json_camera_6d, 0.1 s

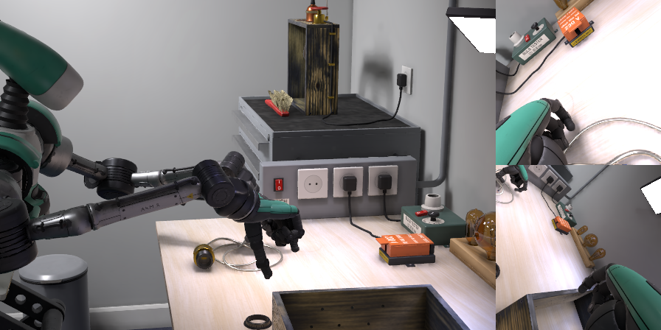R 57 161 1432, 32 90 29, 58 -43 70, 48, tips 15 4 125, 15 90 125, 7 43 74, -9 40 66, -21 39 59. L 51 198 2025, -7 97 22, -97 -1 -25, 31, tips 15 -16 109, 15 -79 109, 6 -44 73, -10 -40 63, -21 -39 59. Camera 1455, 0 -97 -24
{"right": {"position": [0.057, 0.161, 1.432], "rotation": [-0.751, 0.060, 0.658, 0.577, -0.426, 0.697], "gripper": 0.048, "thumb": [0.015, 0.004, 0.125], "index": [0.015, 0.090, 0.125], "middle": [0.007, 0.043, 0.074], "ring": [-0.009, 0.040, 0.066], "little": [-0.021, 0.039, 0.059]}, "left": {"position": [0.051, 0.198, 2.025], "rotation": [0.243, 0.230, -0.942, -0.968, -0.009, -0.252], "gripper": 0.031, "thumb": [0.015, -0.016, 0.109], "index": [0.015, -0.079, 0.109], "middle": [0.006, -0.044, 0.073], "ring": [-0.010, -0.040, 0.063], "little": [-0.021, -0.039, 0.059]}}

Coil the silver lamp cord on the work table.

{"right": {"position": [0.057, 0.161, 1.432], "rotation": [-0.751, 0.060, 0.658, 0.576, -0.427, 0.697], "gripper": 0.048, "thumb": [0.015, 0.004, 0.125], "index": [0.015, 0.089, 0.125], "middle": [0.007, 0.043, 0.074], "ring": [-0.009, 0.041, 0.066], "little": [-0.021, 0.039, 0.059]}, "left": {"position": [0.050, 0.194, 2.023], "rotation": [0.243, 0.230, -0.942, -0.968, -0.010, -0.252], "gripper": 0.032, "thumb": [0.015, -0.015, 0.109], "index": [0.015, -0.080, 0.109], "middle": [0.006, -0.044, 0.074], "ring": [-0.010, -0.040, 0.065], "little": [-0.021, -0.040, 0.059]}}
